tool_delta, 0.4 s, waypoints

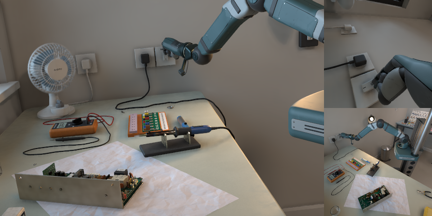R -3 240 1684, -24 41 88, -65 -74 17, 0, tips 21 44 80, 18 48 125, 6 44 74. Base. Camera 417, -2 27 96, 100 9 0

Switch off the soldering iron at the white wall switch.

R495502511501499500500t501501500i500500500m500500500 B500500501
